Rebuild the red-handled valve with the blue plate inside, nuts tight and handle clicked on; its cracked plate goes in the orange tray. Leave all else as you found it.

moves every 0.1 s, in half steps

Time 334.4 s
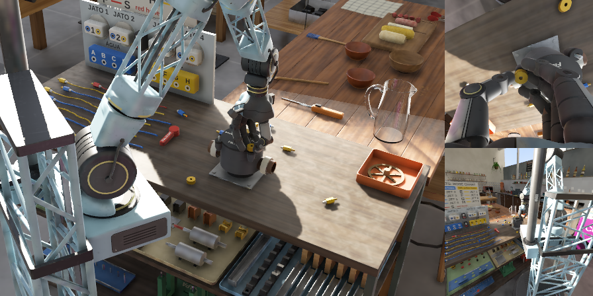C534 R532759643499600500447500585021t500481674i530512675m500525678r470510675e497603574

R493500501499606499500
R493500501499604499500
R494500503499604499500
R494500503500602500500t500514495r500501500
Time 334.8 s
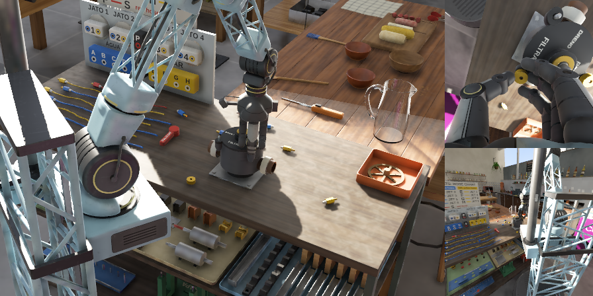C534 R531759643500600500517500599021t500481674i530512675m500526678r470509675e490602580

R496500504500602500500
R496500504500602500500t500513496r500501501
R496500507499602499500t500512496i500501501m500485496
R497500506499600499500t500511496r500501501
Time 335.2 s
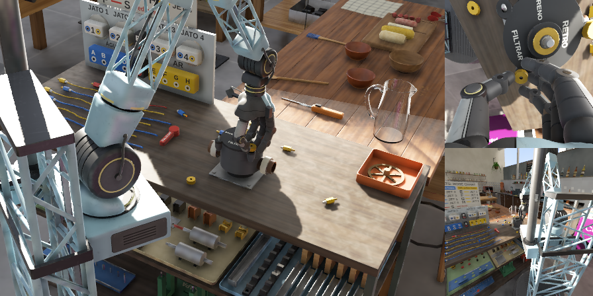C534 R530759643500600500577500564022t500481675i530512675m500526679r470511675e485601585

R499500507499600499500t500510496i500502500m500488496
R499500507500602500500t500507497i500503500m500489497r500502500
R500500506500602500500t500506498i500503501m500490497r500503501
R500500506500602500500m500488497
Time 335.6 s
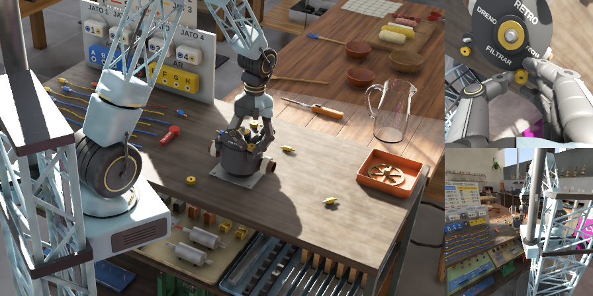C534 R530759644500600500600500499022t500480675i530515676m500526679r470513676e480601590

R500500506499602499500t500507497
R501500504499602499500t500508497i500499500m500487497r500499500
R503500506501600499500t500509497
R503500503501600499500t500508497m500486496
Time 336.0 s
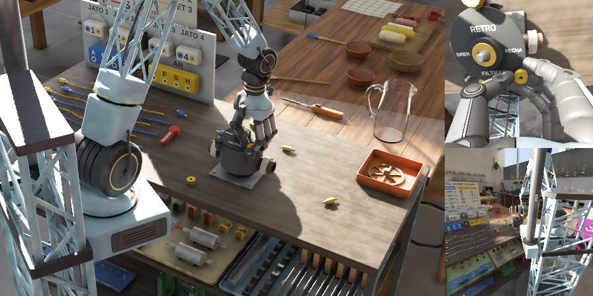C534 R530759644500600500575500434022t500481675i530515676m500526679r470513676e475601595

R503500503500602500500
R503500503500604500500t500507498m500489497r500501500
R504500501499602499500t500505498i500501500
R503500500499592499500m500490497
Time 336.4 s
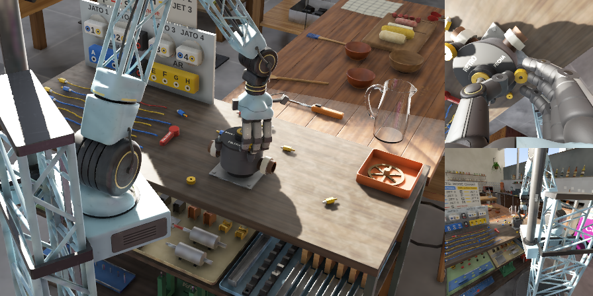C534 R531759645500600500513500401022t500480675i530515676m500526679r470513676e470602600

R503500500500574500500t500503499m500493498
R503500500500546500500t500501500i500499500m500498500
R500500500500520500500t500499500i500499500m500501500
Ri500501500
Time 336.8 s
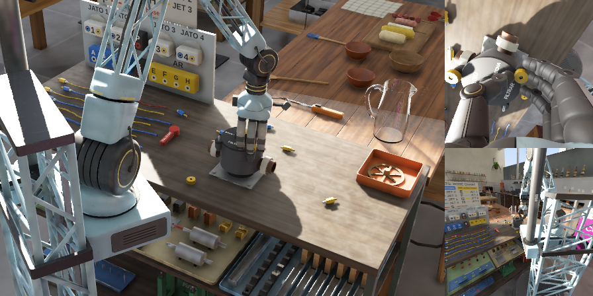C534 R531759645500600500484500401025t500479676i530515676m500528679r470513676e468602603

Rt500499500m500501500r500501500
Rt500499500i500502500r500502500
Rt500496500i500504500m500503500r500504500
Rt500492500i500509501m500507499r500511501
Rt500490500i500512501m500507499r500514501
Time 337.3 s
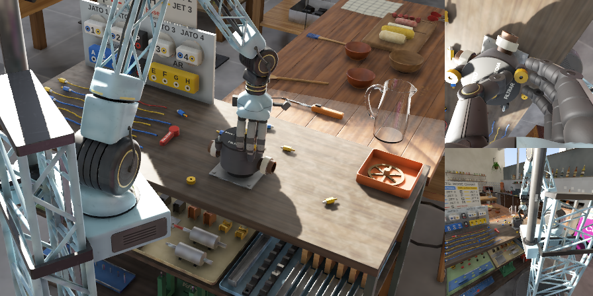C534 R531759645500600500485500401034t500474676i530522677m500532679r470520677e468602603

Ri500510501m500504499r500512501
R500496500500488500500m500500499r500507501
R500484500500460500500m500497500
R499476499500430500500m500497500
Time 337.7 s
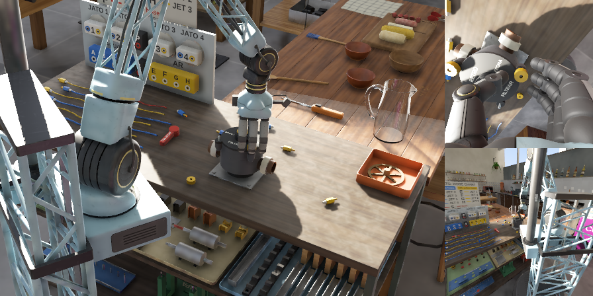C534 R531757645500600500502500400041t500468676i530529678m500533678r470529678e468602602

R499476499500410500500m500497500
R499484499500402500500r500501500
R497492500500400500500
R496498499501400501500m500499500
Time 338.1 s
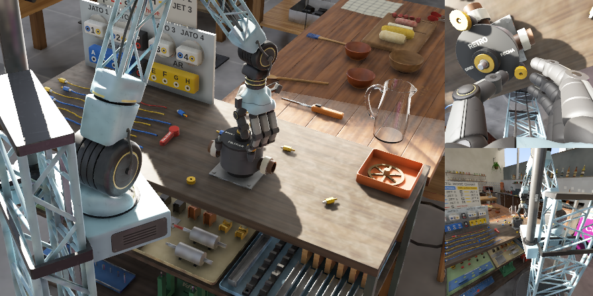C534 R531754645501600500565499424039t500468676i530529678m500531678r470530678e470600595

R497500497501402501500
R500500497499402501500
R500500497500402500500
R499500499500402500500
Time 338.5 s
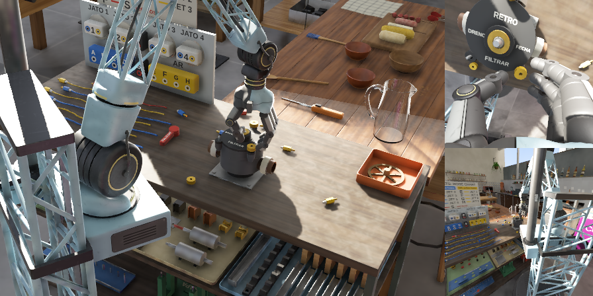C534 R530754644500600500599500484039t500468676i530529678m500530678r470530678e474599591

R499500496501404501500
R500500497499402501500
R500500497499402501500
R501500499500402500500
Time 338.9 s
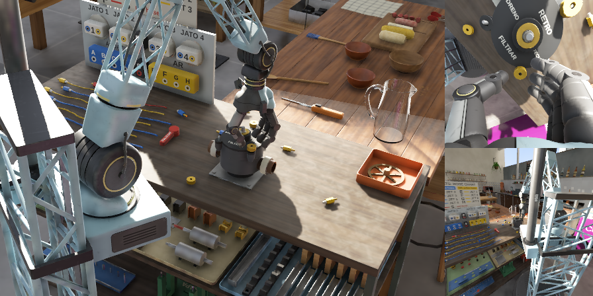C534 R530754644500600499586500550039t500468676i530529678m500530678r470530678e478599587

R503500497501402501500
R503500497501402501500e527502473
R503500497500404500500
R501500499500404500500
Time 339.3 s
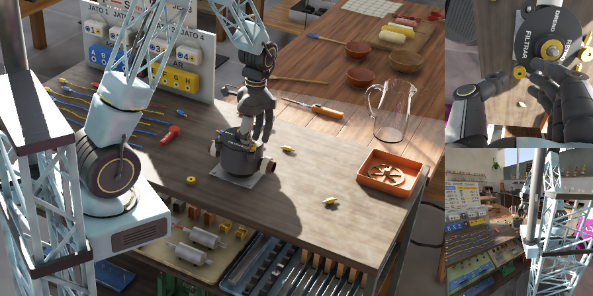C534 R531754643501600500535500594039t500468676i530529678m500530678r470530678e483599582

R501500499499402501500
R503500500499402501500
R503500500500400500500
R503498500501400501500
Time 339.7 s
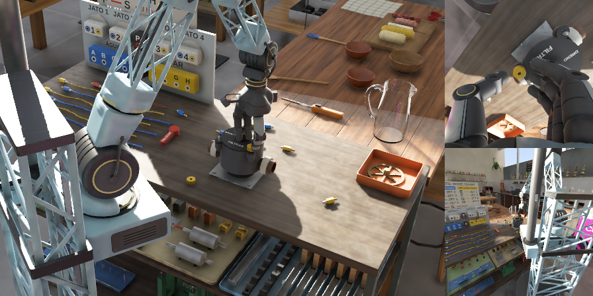C534 R531754644500600500466500594039t500468676i530529678m500530678r470530678e488600578

R503500500501398501500
R503500500499398501500
R501500501500398500500
R500498503500398500500
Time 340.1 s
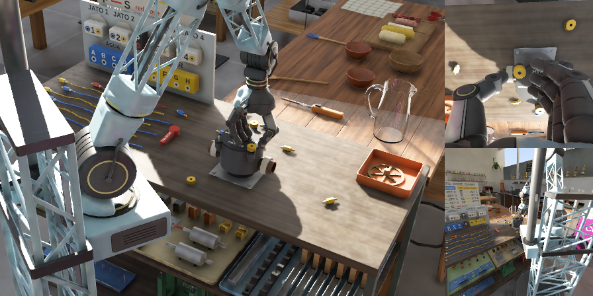C534 R531754644500600500412500548039t500468676i530529678m500530678r470530678e493601573

R500500500500398500500
R501500501500398500500
R501500501501400501500
R501500501501410501500
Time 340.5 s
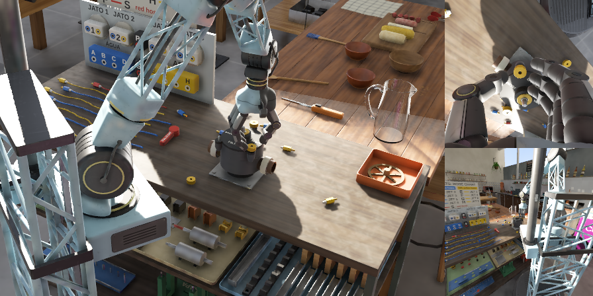C534 R532754644500600500402500479039t500468676i530529678m500530678r470530678e500604567

R500504500499428501500
R499514501500460500500
R499524501500486500500t500502500i500498500m500497500r500498500
R500524500t500506500i500495500m500494500r500494500
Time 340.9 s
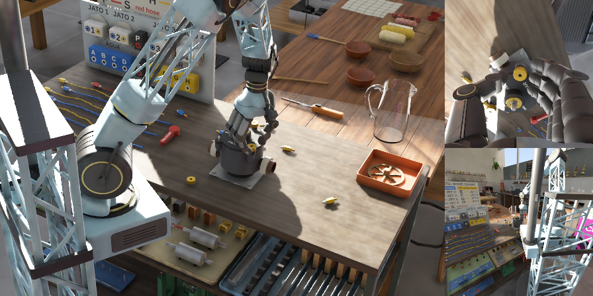C534 R532757644500600500411500455037t500469676i530529678m500529678r470529678e505606566

R500516500t500509500i500492500m500491500r500491500
Rt500506500i500491500m500495500r500490500
Rt500505500i500496500m500501500r500495500
Rt500504500i500496500r500496500
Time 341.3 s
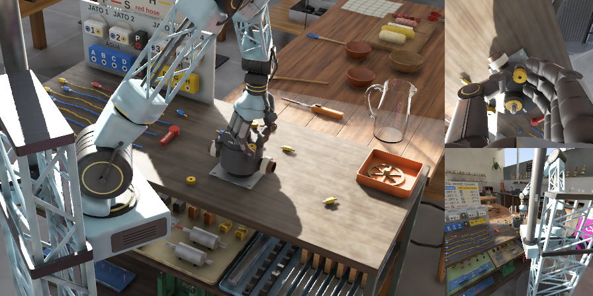C534 R532758644500600500411500455026t500477676i530521678m500526678r470520678e506607567

Rt500503499i500501500m500496499r500500499
R500502500500502500500t500508497i500497499m500492498r500497499
R499502499500528500500t500515494i500494498m500488497r500494498
R500500497500564500500t500516493i500493497m500488496r500493497
R500500497500592500500t500516494i500493498m500487497r500493498
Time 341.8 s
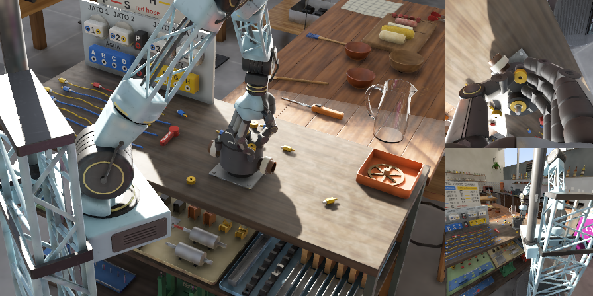C534 R532759644500600500403500474022t500480675i530516676m500525678r470515676e504606568

R499500496500602500500
R496500496499606499500m500486496
R494500497499608499500t500515494m500484496r500498500
R494500497499608499500i500499500
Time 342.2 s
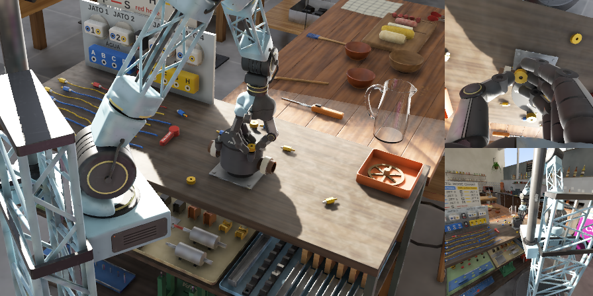C534 R532759643500600500411500545021t500480675i530511675m500525678r470511675e497604574

R494500497500606500500
R494500500500606500500t500514495m500486496r500501500
R494502500499604499500t500513495i500501500
R494502500499602499500t500511496i500502501m500487496r500502501
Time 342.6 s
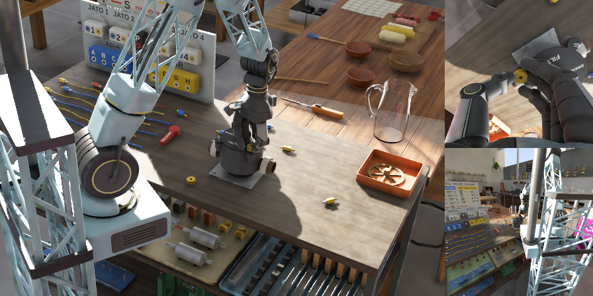C534 R531759643500600500464500593022t500480675i530511675m500525679r470511675e491602580

R493500501499600499500
R494500503500602500500
R494502503500602500500t500510496r500501500
R494502503500602500500t500510497i500501500m500488497
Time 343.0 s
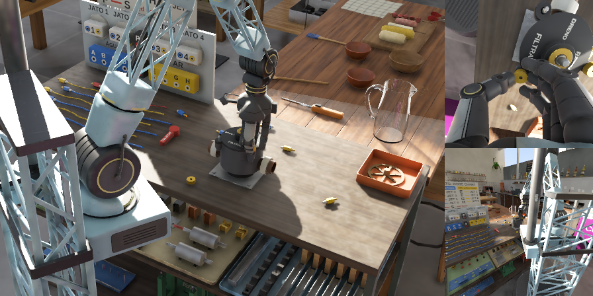C534 R531759643499600500534500594022t500480675i530513676m500525679r470512676e485601584

R496502504499602499500t500509497r500501500
R496502504499602499500
R497500506499600499500
R497500506500600500500
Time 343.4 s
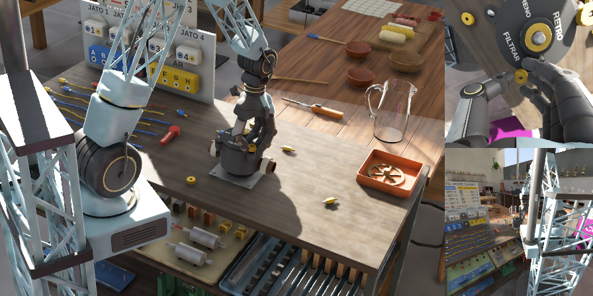C534 R530759643500600500587500550022t500480675i530513676m500525679r470513676e480600589

R499502504500602500500
R500502506500602500500m500487496
R500502506500602500500
R500502506500602500500
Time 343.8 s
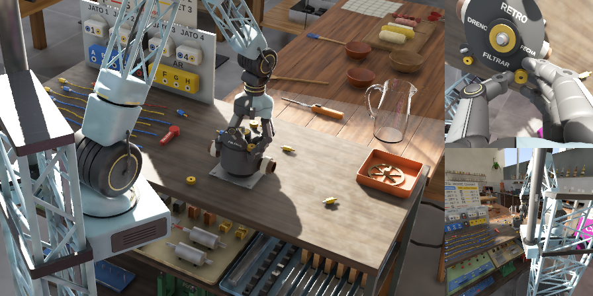C534 R530759644500600500598500481022t500480675i530513676m500525679r470513676e476601594

R501500504499602499500
R501500504499604499500
R503502503500604500500
R503500503501606499500
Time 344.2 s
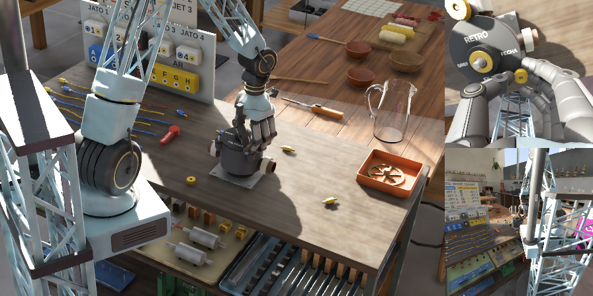C534 R530759645500600500561500421022t500481675i530513676m500526679r470513676e471602599

R504500501500604500500
R503500500499596499500
R503502500500586500500t500507498m500488497
R503500500500558500500t500503499m500495499
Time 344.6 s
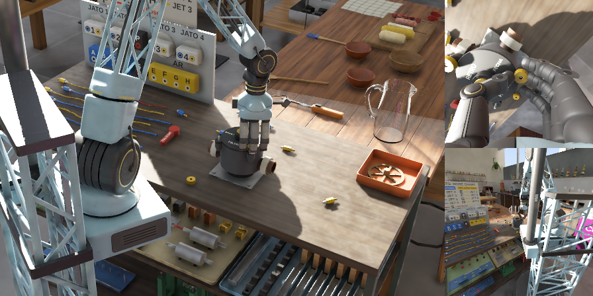C534 R531759645500600500498500400022t500481675i530513676m500526679r470513676e466603605

R501500501500528500500t500499500m500501500
R500500500500508500500i500501500r500501500
Rt500499500i500502500r500502500
Rt500499500m500500499
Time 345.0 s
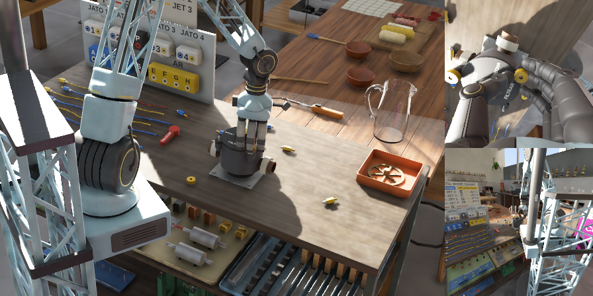C534 R531759645500600500485500401025t500479675i530514676m500528679r470513676e465603606

Rt500498500i500503500m500502500r500503500
R500500500t500493500i500508501m500506500r500508501
Rt500489500i500512502m500507500r500513502
Ri500512502m500504500r500512502
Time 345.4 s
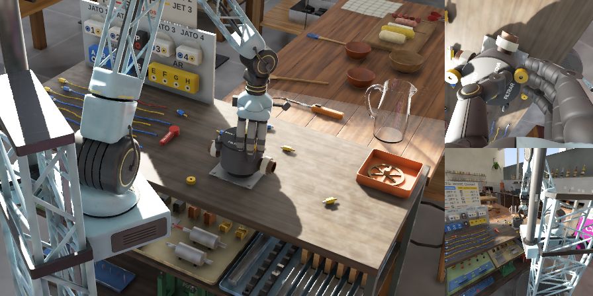C534 R531759645500600500485500401035t500474675i530521677m500532679r470521677e465603606

R500498500500494500500t500494500m500501499r500509501
R500486500500466500500m500498499
R497476500500436500500i500502500m500497499
R497476500500412500500m500497500
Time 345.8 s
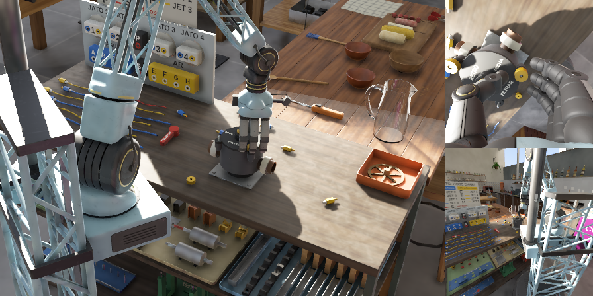C534 R531756645500600500507500400041t500468676i530529678m500532678r470529678e466602603

R496484499500402500500i500501500
R499492499500400500500
R497496497500400500500
R497500497500402500500
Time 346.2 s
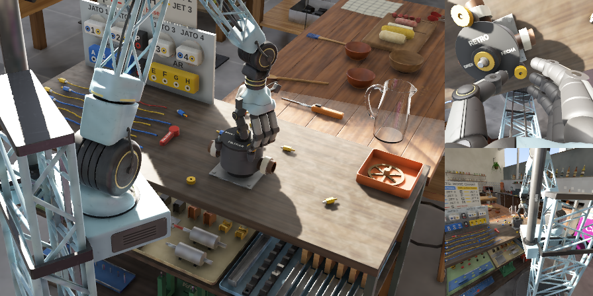C534 R530754645500600500569500428039t500468676i530530678m500530678r470530678e469600596

R499500499500402500500
R499500499500402503500
R500500497500402503500
R500500497500402500500
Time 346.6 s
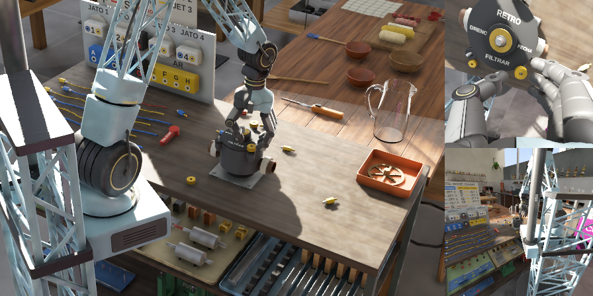C534 R530754644500600500599500489039t500468676i530530678m500530678r470530678e473599592

R500500497500402500500
R500500497500404500500
R503500497500404503500
R501500496500402503500
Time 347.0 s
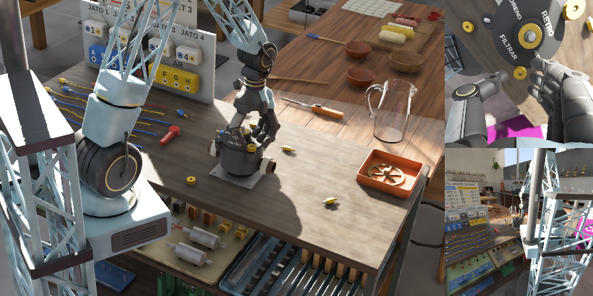C534 R530754644500600500584500554039t500468676i530530678m500530678r470530678e477599588

R501500499500402500500
R501500499500402500500
R501500499500402500500
R503500497501402501500
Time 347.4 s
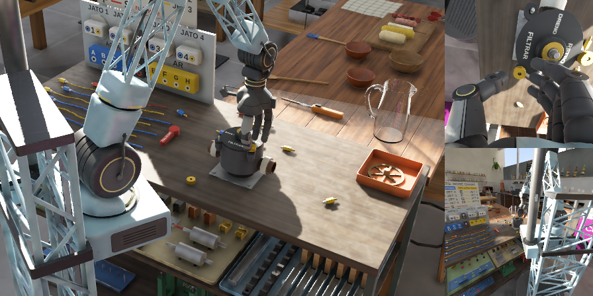C534 R531754644500600500529500596039t500468676i530530678m500530678r470530678e481599584

R501500499501402501500
R503500500500404500500
R503500500500404500500
R503500500499402501500
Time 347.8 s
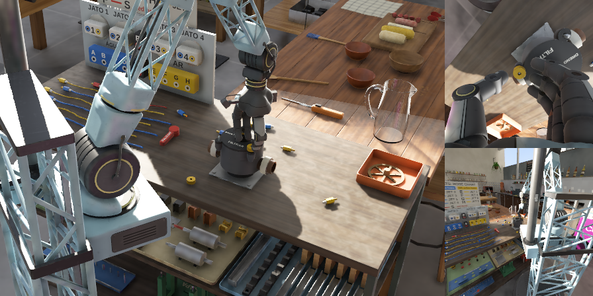C534 R531754643500600500462500593039t500468676i530530678m500530678r470530678e486600579

R503498500499398501500
R501498501500398500500
R501500501501398501500
R501500501501398501500
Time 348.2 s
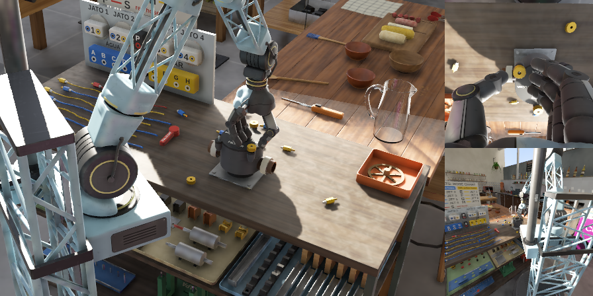C534 R531754644500600500410500545039t500468676i530530678m500530678r470530678e491601575

R501500501500398500500
R500498503500400500500
R499500501500408500500
R501502501500420500500
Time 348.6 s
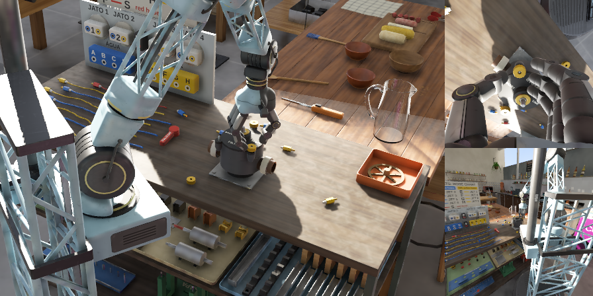C534 R531754644500600500403500477039t500468676i530530678m500530678r470530678e497603570

R500512500500450500500
R500522500500480500500t500501500i500499500m500499500r500499500
R500526500t500504500i500496500m500495500r500496500
R500518500t500508500i500492500m500492500r500493500
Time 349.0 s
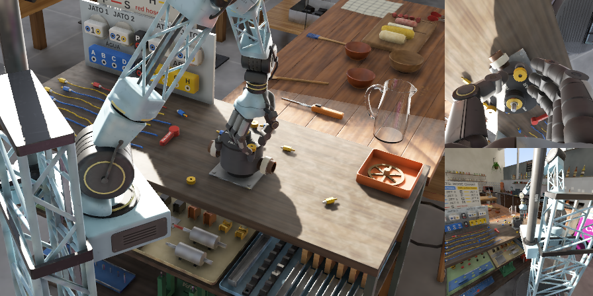C534 R532758644500600500411500455037t500469675i530529678m500529678r470529678e502605569

R499508499t500510500i500490500m500489500r500490500
R500504500500500500500t500501500i500501500m500499500r500501500
Rt500504498i500500499m500498498r500500499
Rt500511495i500497498m500493497r500497498
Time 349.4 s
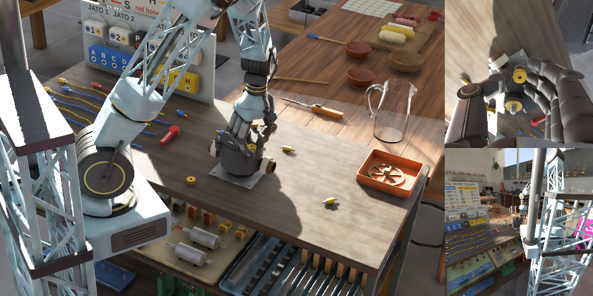C534 R531759644500600500411500455027t500475675i530524678m500525678r470524678e502606570

R500500500t500519492i500490497m500488496r500491497
hold
Rt500515494i500493498m500486496r500492498
Rt500515495i500495499m500484496
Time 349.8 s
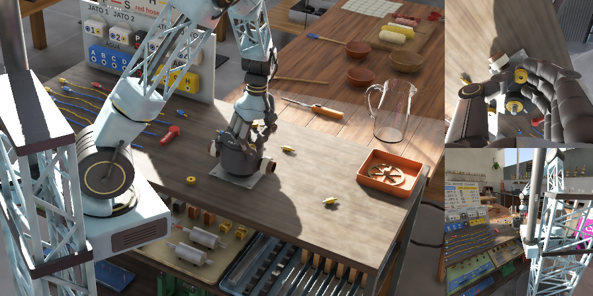C534 R532759644500600500410500455022t500480673i530515675m500525678r470515675e502606570

R499498499500518500500t500516494m500483495r500496499
R497500497500554500500i500497500m500482495r500497500
R497500497500586500500t500517494i500497500m500481495r500497500
R496500496500602500500
